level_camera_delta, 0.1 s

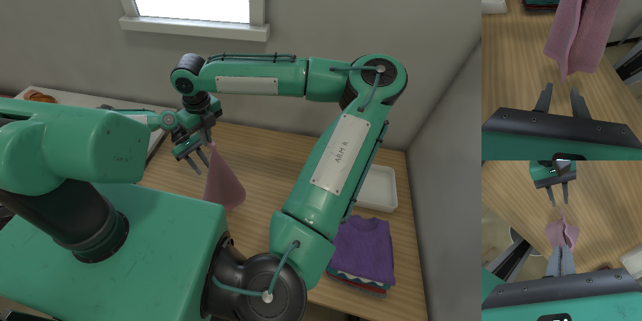R -126 514 505, 1 100 0, 73 -1 69, 4. L -176 729 572, 54 64 -54, -70 -1 -71, 33. Base. Camera 871, -4 77 64, 100 5 0

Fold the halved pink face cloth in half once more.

R500500500500500500496 L513502489500499500499 B500500500
